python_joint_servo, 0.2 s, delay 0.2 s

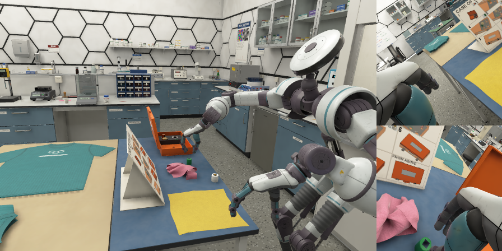R joints 97 64 -81 126 39 -86 90, 659 -287 893, 1 1 -100, 90 -44 1, 32, tips 22 32 153, 30 84 154, 6 84 154. L joints 16 61 23 129 58 -68 18, 590 442 970, 18 -3 -98, -97 14 -18, 119, tips 22 14 152, 30 -130 154, 6 -130 154. Torso joints 423. Base. Camera 931 1057 1445, -18 -94 -28, -98 18 3
right.servo_j([1.701, 1.119, -1.412, 2.198, 0.689, -1.501, 1.571])
right.gripper.move(0.032)
right.move_thumb(0.022, 0.032, 0.153)
right.move_index(0.030, 0.084, 0.154)
right.move_middle(0.006, 0.084, 0.154)
left.servo_j([0.274, 1.062, 0.399, 2.255, 1.009, -1.192, 0.310])
left.gripper.move(0.119)
left.move_thumb(0.022, 0.014, 0.152)
left.move_index(0.030, -0.130, 0.154)
left.move_middle(0.006, -0.130, 0.154)
torso.move(0.423)
base.move(0.000, 0.000, 0.000)

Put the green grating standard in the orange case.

right.servo_j([1.670, 1.096, -1.422, 2.174, 0.654, -1.485, 1.586])
right.gripper.move(0.040)
right.move_thumb(0.022, 0.028, 0.153)
right.move_index(0.030, 0.088, 0.154)
right.move_middle(0.005, 0.088, 0.154)
left.servo_j([0.276, 1.063, 0.396, 2.254, 1.009, -1.192, 0.311])
